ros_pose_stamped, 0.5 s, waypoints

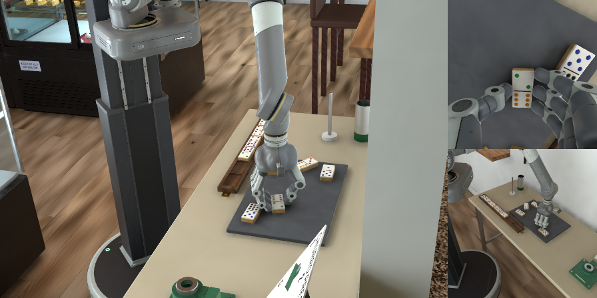R 613 146 38, 0 0 -100, -47 -88 0, 31, tips 0 -28 176, 30 26 178, 0 27 178, -30 27 178. Base. Camera 1799 -590 963, -79 39 -48, 47 88 -6
pose: {position: {x: 0.6128, y: 0.1456, z: 0.0381}, orientation: {x: -0.971, y: 0.241, z: 0.000, w: 0.002}}
gripper: {position: 0.0312}
thumb: {thumb_x: 0.0000, thumb_y: -0.0279, thumb_z: 0.1758}
index: {index_x: 0.0303, index_y: 0.0263, index_z: 0.1779}
middle: {middle_x: 0.0000, middle_y: 0.0267, middle_z: 0.1779}
ring: {ring_x: -0.0303, ring_y: 0.0269, ring_z: 0.1779}
base: {forward: 0.0000, left: 0.0000, turn_left: 0.000}

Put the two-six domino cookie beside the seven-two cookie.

pose: {position: {x: 0.6077, y: 0.1460, z: 0.0623}, orientation: {x: -0.978, y: 0.207, z: 0.000, w: 0.002}}
gripper: {position: 0.0156}
thumb: {thumb_x: 0.0000, thumb_y: -0.0187, thumb_z: 0.1726}
index: {index_x: 0.0303, index_y: 0.0217, index_z: 0.1767}
middle: {middle_x: 0.0000, middle_y: 0.0223, middle_z: 0.1763}
ring: {ring_x: -0.0303, ring_y: 0.0225, ring_z: 0.1763}
base: {forward: 0.0003, left: 0.0000, turn_left: 0.000}
